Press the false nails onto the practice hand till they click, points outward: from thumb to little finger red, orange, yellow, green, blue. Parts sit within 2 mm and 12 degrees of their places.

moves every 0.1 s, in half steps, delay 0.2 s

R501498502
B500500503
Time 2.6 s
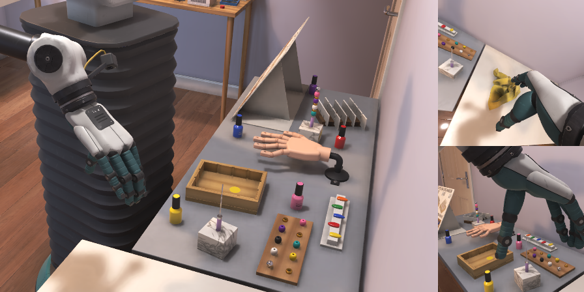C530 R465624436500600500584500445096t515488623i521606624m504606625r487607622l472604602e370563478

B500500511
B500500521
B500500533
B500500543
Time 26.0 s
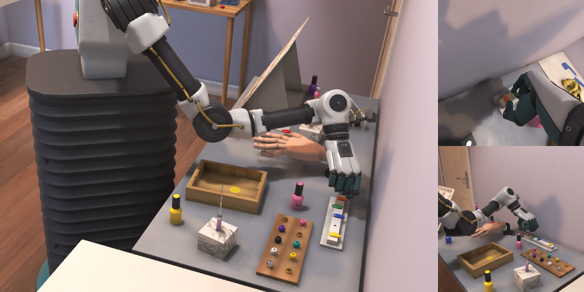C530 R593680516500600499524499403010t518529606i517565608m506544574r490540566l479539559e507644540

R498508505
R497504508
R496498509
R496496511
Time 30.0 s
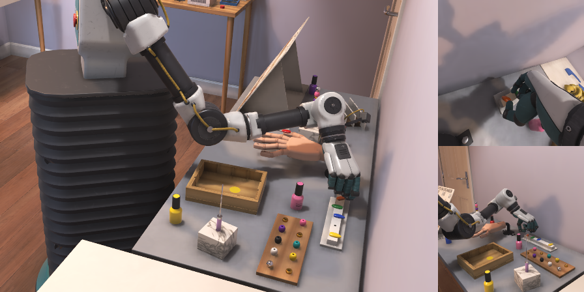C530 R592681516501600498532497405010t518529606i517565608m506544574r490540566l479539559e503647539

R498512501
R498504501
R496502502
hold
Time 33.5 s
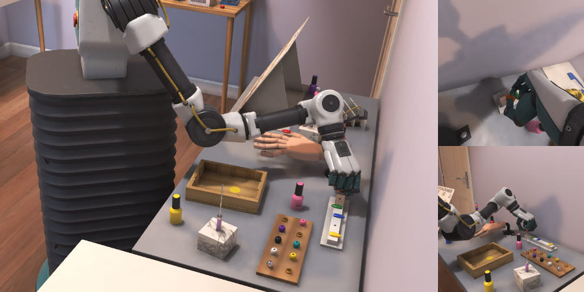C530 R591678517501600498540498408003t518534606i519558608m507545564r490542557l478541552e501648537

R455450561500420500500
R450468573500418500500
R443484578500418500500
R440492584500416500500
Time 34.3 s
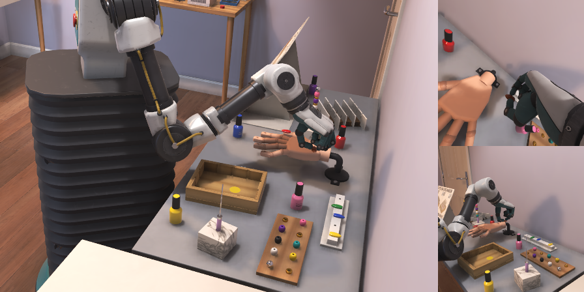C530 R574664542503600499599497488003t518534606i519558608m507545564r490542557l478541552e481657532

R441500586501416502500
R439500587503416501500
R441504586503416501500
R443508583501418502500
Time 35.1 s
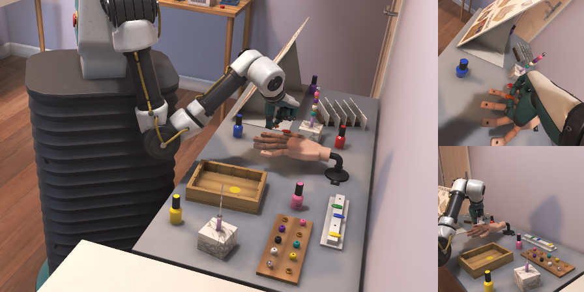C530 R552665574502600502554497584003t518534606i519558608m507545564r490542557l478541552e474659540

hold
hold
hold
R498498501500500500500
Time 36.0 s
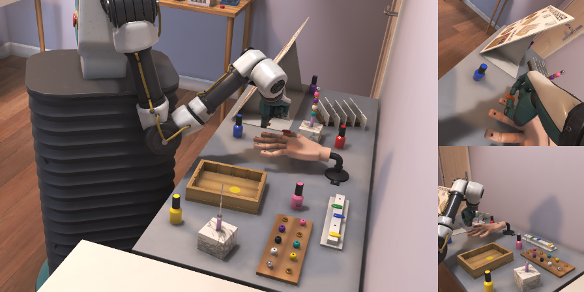C530 R548669580501600503535497594003t518534606i519558608m507545564r490542557l478541552e473660545

R496516500
R496512502
R498508501
R498506501
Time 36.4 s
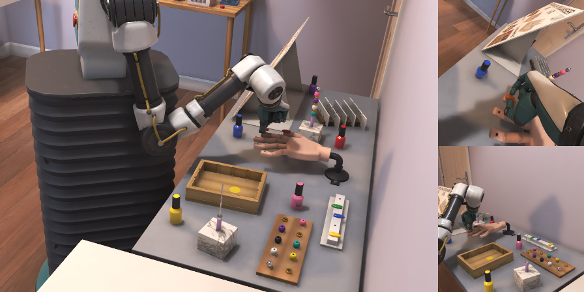C530 R547672580501600503535497594003t518534606i519558608m507545564r490542557l478541552e472660544

R498504501
R498504501
hold
hold
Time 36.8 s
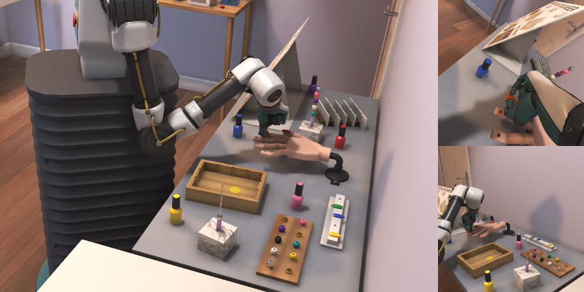C530 R547674580501600503535497594003t518534606i519558608m507545564r490542557l478541552e471660544

Rt499501500i500498499
Rt500499500i500499500
Rt500498500i500502500
Rt501495501i500505500
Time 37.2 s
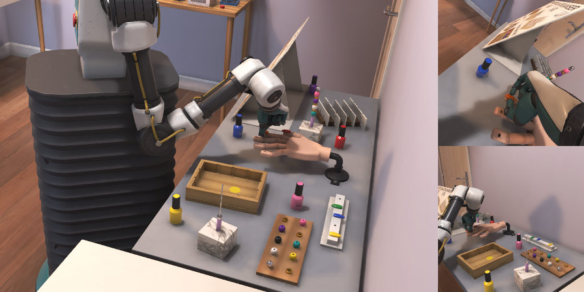C530 R547674580501600503535497594003t518534606i519558608m507545564r490542557l478541552e471660544

Rt500496500
Ri499505500m500499503r500500502l500500502
Rm500499505r500499504l501498503
Rm500500506l501497503
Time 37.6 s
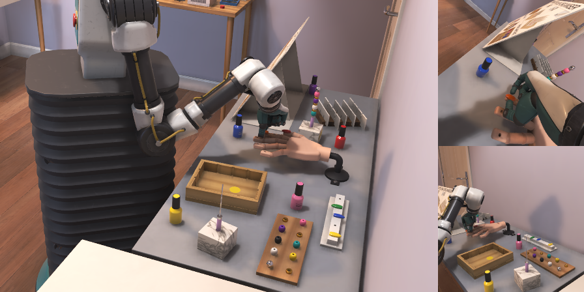C530 R547675580501600503535497594010t518529606i519563608m507545564r490542557l478541552e470660544

R498494501m500500506l500498503
R498490501498500501500t500500501m500500505r500500502l500499503
R501484497494500501500r500500502l500500502
R502478495488500504500r500500502l501500502
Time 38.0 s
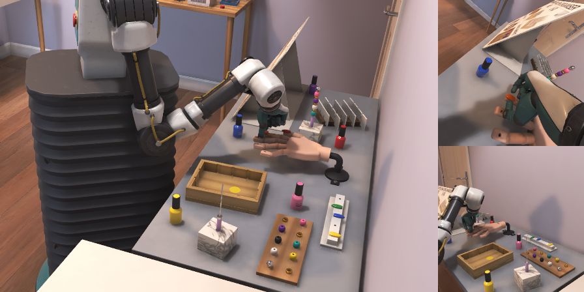C530 R547675580501600503535497594011t518529606i518565608m507544570r490541561l479539556e470660544

R502480490487500505500m500500501r500500502
R501484488485500505500r500500502l500500501
R500492491487500505500l500500501
Rr500499501l500501501
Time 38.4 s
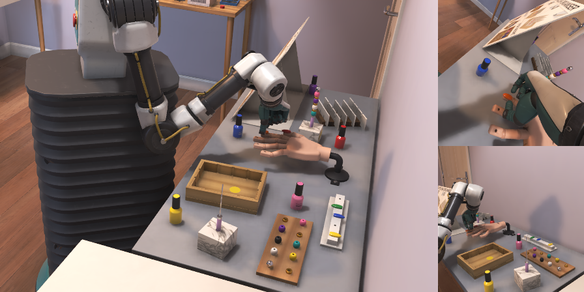C530 R547671579499600497535503594011t518529607i518565608m507544574r490541563l479538558e474659547

R498496501r500499501
Rr500499501
hold
hold
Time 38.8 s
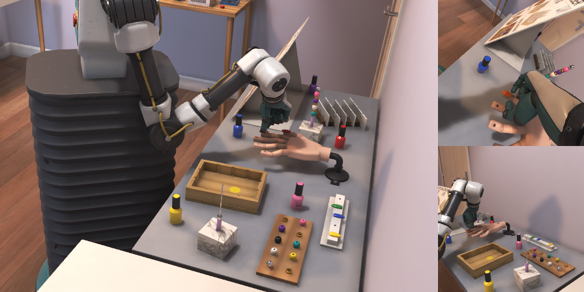C530 R548671577497600491535510593011t518529607i518565608m507544574r490540565l479539559e476659550

R495498496
R493498490
R493502486
R495506489
R495512496
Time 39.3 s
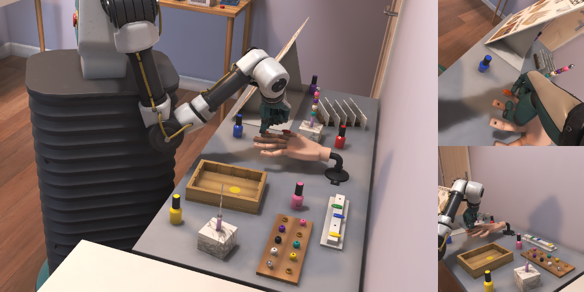C530 R547671576497600491535510593011t518529607i518565608m507544574r490540566l479539559e476659549

R497516499
R498518501
R497520499
R496526497
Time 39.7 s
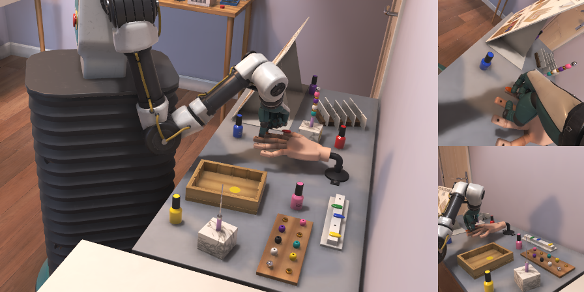C530 R547673575497600491535509593010t518529607i518564606m507544574r490540566l479539559e474659546

R496530497i499502504
R495532496i498503506
R495532494i498504508
Ri498506509
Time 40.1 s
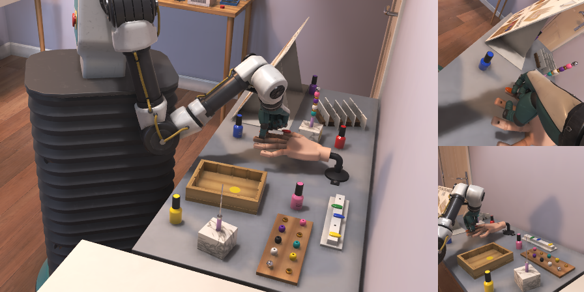C530 R547674576498600493535507593009t518529607i519562602m507544574r490540566l479539559e473660545

Ri497507510
Ri497509511
Ri497510512
Ri497511512
R494530492
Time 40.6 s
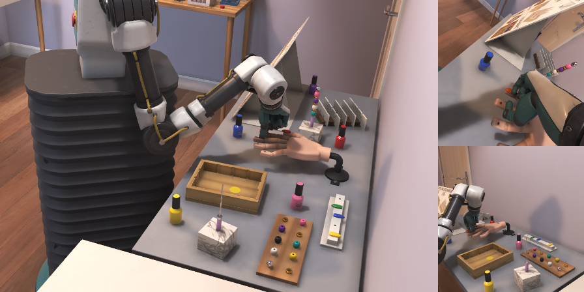C530 R547674576499600494535506593008t518529607i519561603m507544574r490540566l479539559e473660544

R494524492i497511510
R494512492i497511510
R495498494i497511509
R502484490497506504500
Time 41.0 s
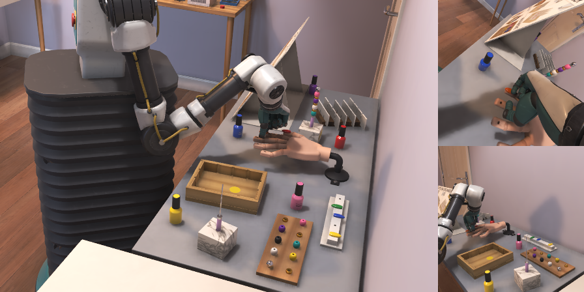C530 R547673575499600494535506594009t518529607i518562606m507544574r490540566l479539559e474660544

R512470483503514501500i498509505
R526460467509530495500i499506502
R538458447512548492500i501496496
R548468426512564492500i502493494
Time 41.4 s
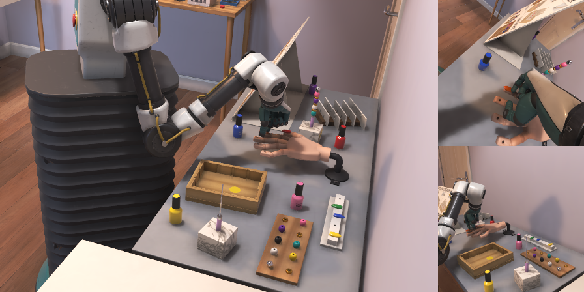C530 R547670573497600494539507592014t518529607i516572614m507544574r490540566l479539559e475659541

R558480415508574494500i502493495
R563490407504578495500i501496497
R565494402501582497500
R560496398499582498500
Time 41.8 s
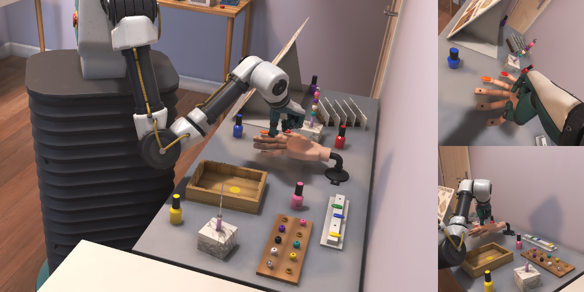C530 R557664560501600502571498571011t518529607i517567609m507544574r490540566l479539559e475655519

R554498394497584499500
R548500391497584499500
R543498386497584499500
R538498384498584501500
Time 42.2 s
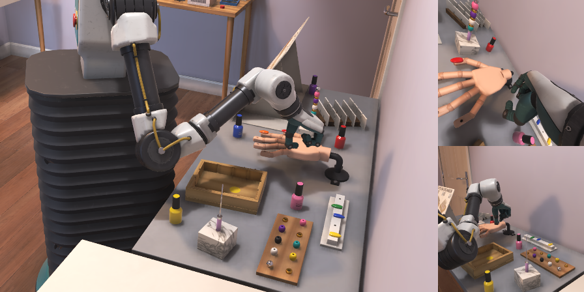C530 R570664537502600501599497516010t518529607i518565608m507544574r490540566l479539559e477649506

R531498384498584501500
R522500384498582501500
R515500380497584499500
R510508383498584501500
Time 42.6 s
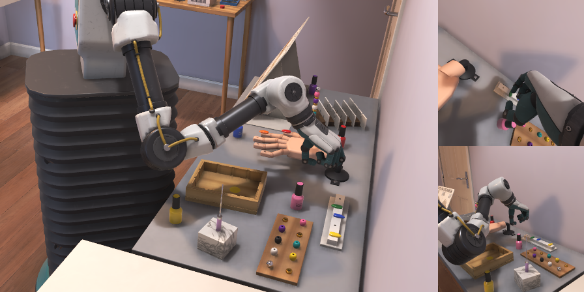C530 R577664514502600500592498461010t518529607i518565608m507544574r490540566l479539559e482644501

R507520391498584501500
R503538404498580501500
R500554421498574501500
R498556443498560501500
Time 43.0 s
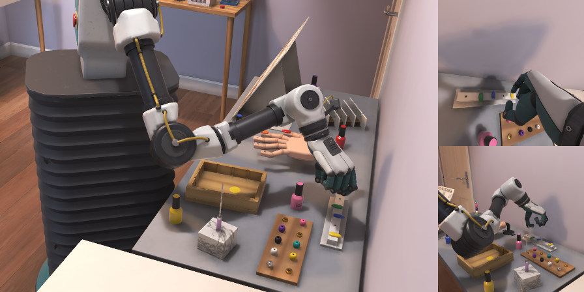C530 R579666494502600499563498422010t518529607i518565608m507544574r490540566l479539559e486642500

R498544465498544501500
R498526483498526501500
hold
hold
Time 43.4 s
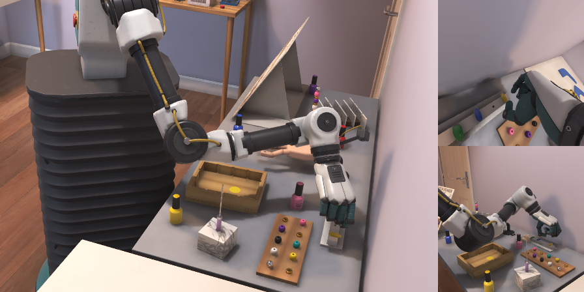C530 R580677481501600498523497403010t518529607i518565608m507544574r490540566l479539559e493643507

hold
hold
hold
R502504499503500501500
R506512499
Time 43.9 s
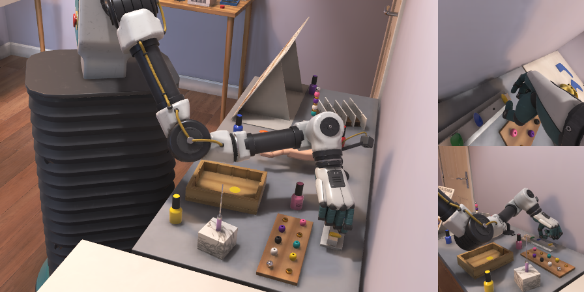C530 R580678480501600497521497402010t518529607i518565608m507544574r490540566l479539559e494643507

R512520496505500502500
R511526499
R507522501503500501500
R500516504
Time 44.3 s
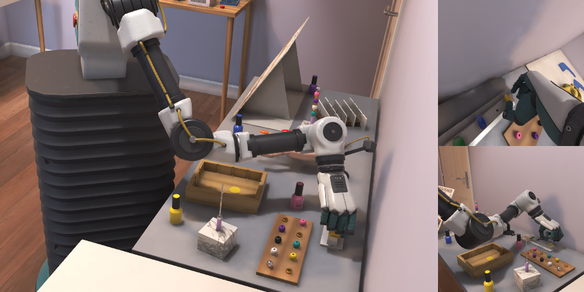C530 R582682480500600500521500402010t518529607i518565608m507544574r490540566l479539559e496642509

R496506506
R496500509
R495496512
R495496512
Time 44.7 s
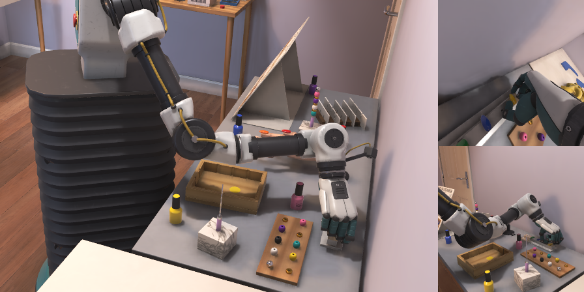C530 R582684481499600501521501402010t518529607i518565608m507544574r490540566l479539559e496643510

R496496509
R497496508
hold
hold
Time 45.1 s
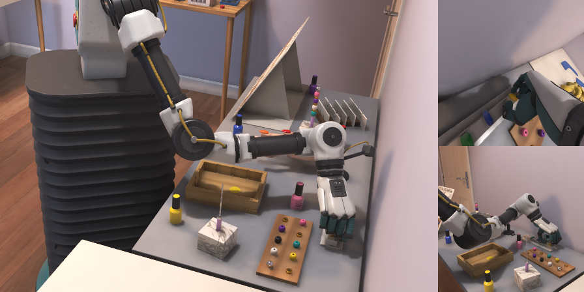C530 R582684482499600500521501402010t518529607i518565608m507544574r490540566l479539559e496644511

R498496501
hold
hold
R496496497499492498500
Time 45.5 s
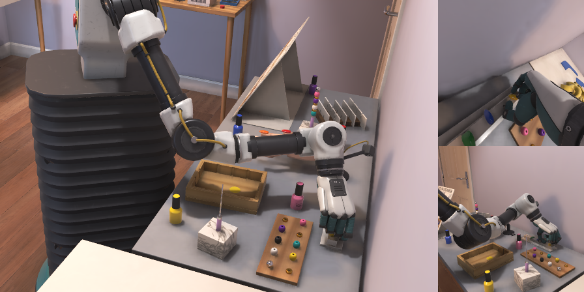C530 R582684483499600500521501402010t518529607i518565608m507544574r490540566l479539559e496644512

R495494494497484499500
R491494491497474499500
R488494490496472497500
R491498491496476497500
R495500494497484499500
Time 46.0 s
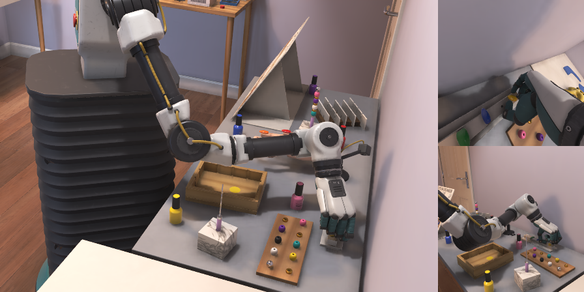C530 R581684482500600499530499405010t518529607i518565608m507544574r490540566l479539559e493644508

R497502499
hold
R498502501
Rt499499500
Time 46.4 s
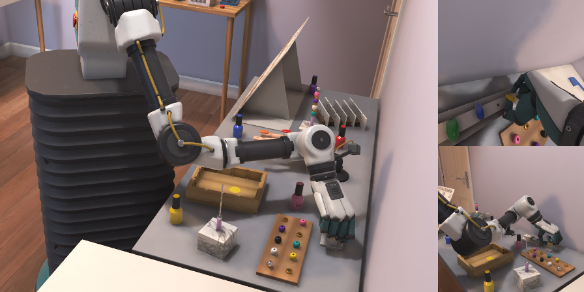C530 R580685480501600498542498409010t518529606i518565608m507544574r490540566l479539559e488644504

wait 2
Rt500503501i501495500
Rt500504501
hold
Rt500503500i500499500
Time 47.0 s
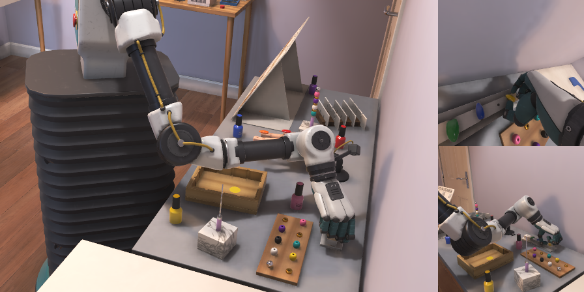C530 R580685480501600498542498409007t517531606i518561608m507544574r490540566l479539559e488644504

Ri499500500
R496500502t500498500
Rt500499499i500497499m500500499r500500499l500500499
Rt501500499m500500497r500500497l500500497
Ri501496499
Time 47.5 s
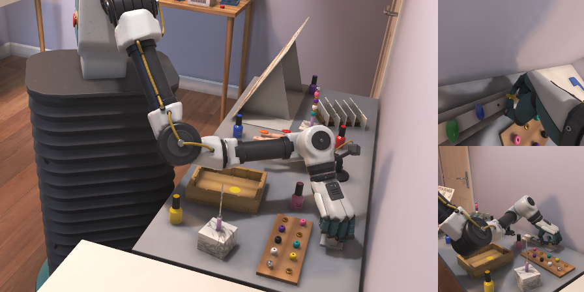C530 R580685480501600498542498409004t517533606i518561607m507544574r490540566l479539559e488644504

R498496501t500502500m500500497r500500497
R498492501t500502500i500497499m500500497r500500497l501501498
R498486501i500496499m500500497l501501498
R499478503499498498500t500503499m500500497r500500497l501501498
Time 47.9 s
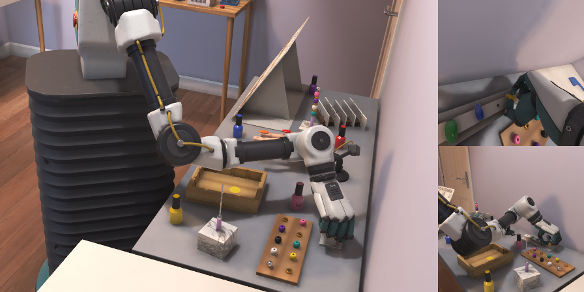C530 R580685480501600498541498409003t518533605i519559607m507544571r490540563l479539557e488644504

R498470505499496498500m500500497l500500498
R500458513500488500500t500504498m500500497r500501498l500500498
R504440525500478500500i501496498m500500497
R509428545500462500500
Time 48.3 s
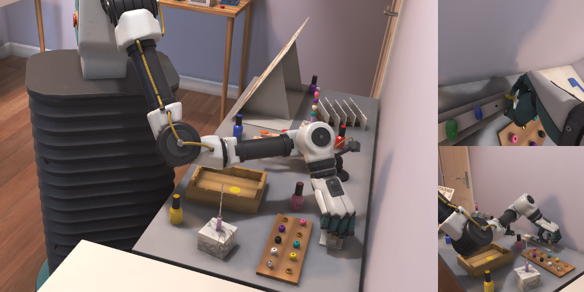C530 R580682480501600497542497410003t518533606i518558608m507544567r490540560l479540554e488643503

R512426568500446500500r499501499l500501499
R514438589500434500500
R516454606500430500500
R515474618500428500500
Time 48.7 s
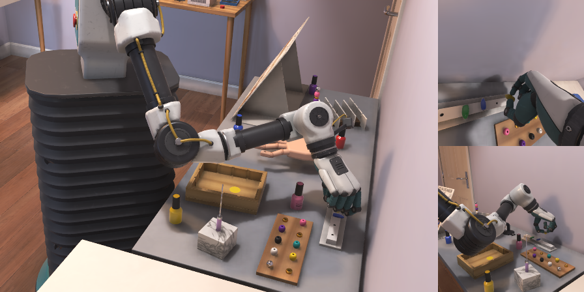C530 R582670488502600498562497422003t518534606i519558608m507544564r490541558l479541553e487641499

R513488623502428499500
R504496626502428499500
R489496624500428500500
R474496621500428500500
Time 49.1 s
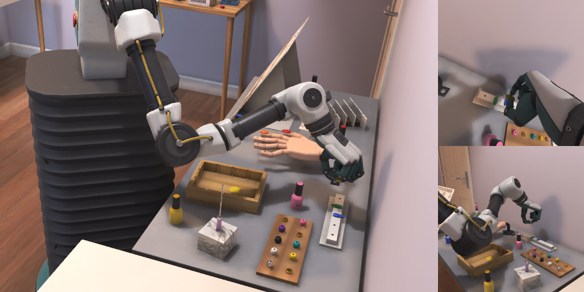C530 R586664510502600498592497460003t518534606i519558608m507544564r490542558l478541552e488644505

R460496619500428500500
R446498615503428501500
R436498609503428501500
R424498597501430502500
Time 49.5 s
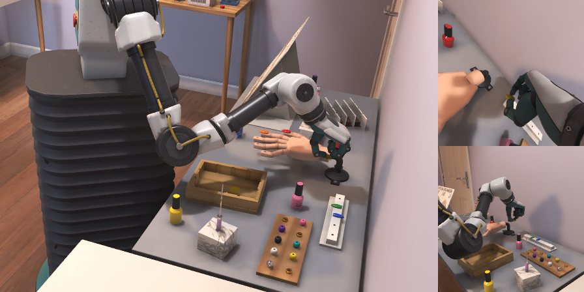C530 R582664534503600499600497508003t518534606i519558608m507544564r490542558l478541552e486650514

R412498587500430500500
R401500579500428500500
R395504576501426502500
R396508569501430502500
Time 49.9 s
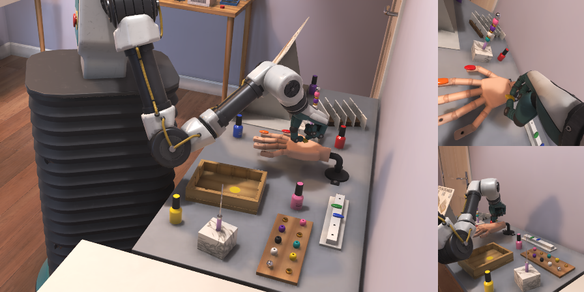C530 R569664554503600501585497553003t518534606i519558608m507544564r490542558l478541552e481654520

R405514564501436502500
R421518552501448502500
R445516537499462503500
R467510519499478503500
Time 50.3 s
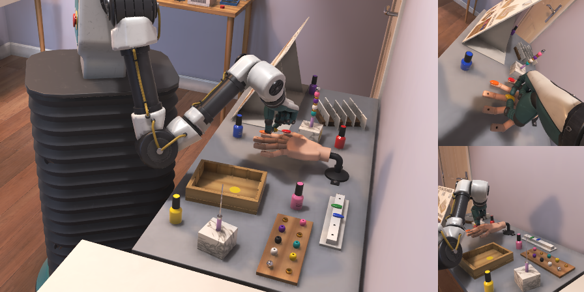C530 R549665568503600502551497586003t518534606i519558608m507544564r490542558l478541552e473657525

hold
R495500503
hold
hold
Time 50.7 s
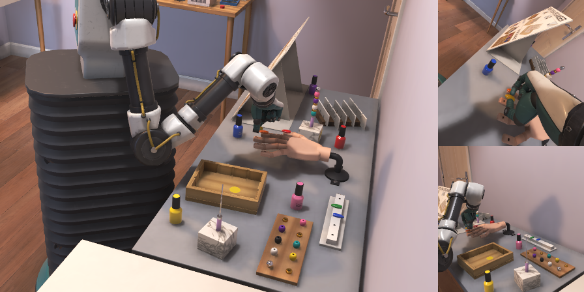C530 R542668573502600502535497594003t518534606i519558608m507544564r490542558l478541552e469659530

hold
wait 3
R499498503
hold
hold
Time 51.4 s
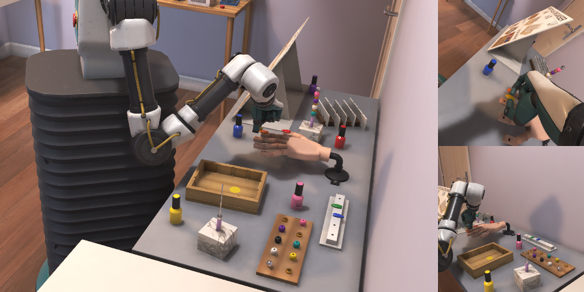C530 R542668573501600502535497594003t518534606i519558608m507544564r490542558l478541552e469659531

hold
R497504499
R496512500
R495520498
R496520500
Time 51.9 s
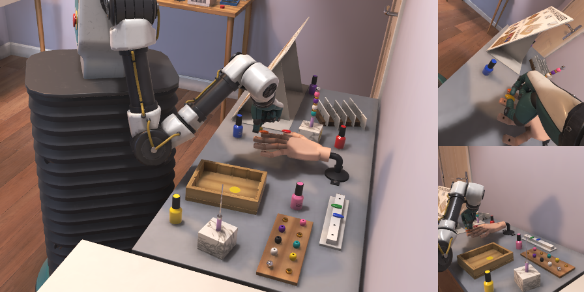C530 R542668573501600503535497594003t518534606i519558608m507544564r490542558l478541552e469659531

R497518499
R498512501
R499508503
R499504503
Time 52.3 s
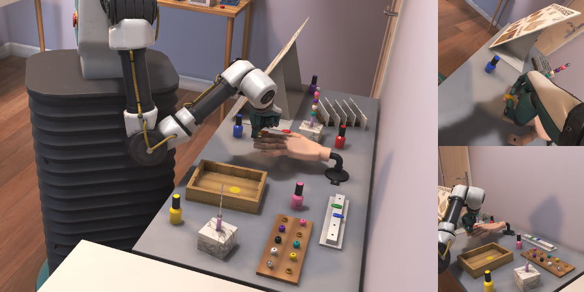C530 R541673573501600502535497594003t518534606i519558608m507544564r490542558l478541552e466660530

R499504503
R498502501
hold
hold
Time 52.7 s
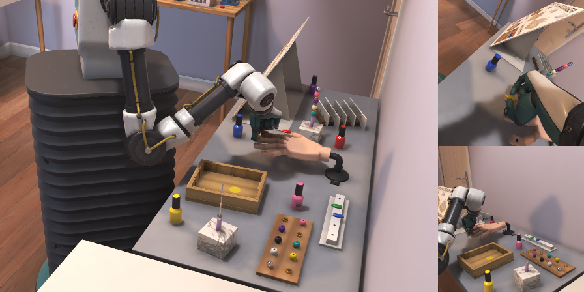C530 R541674573501600502535497594003t518534606i519558608m507544564r490542558l478541552e466660530

Rt500502499i500498499
Rt501500500i500499500
Rt500498500i500502500
Rt500495501i500504500
